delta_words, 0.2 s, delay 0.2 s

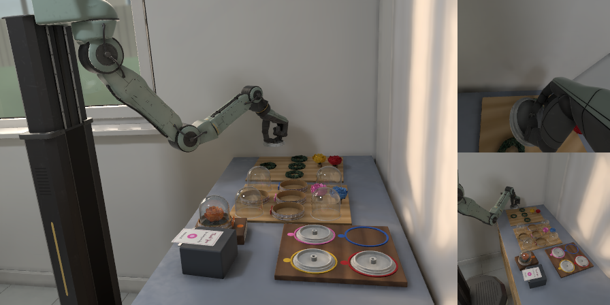R 170 447 1710, 0 100 0, 84 0 55, 3, tips 22 38 129, 25 66 131, 8 53 79, -13 51 70. Base. Camera 550, -2 27 96, 100 8 0

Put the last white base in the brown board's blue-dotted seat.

R right 21 up 3 near 97 cw 9 close 3t500503499i501496498m500500501r500499501 B500500500
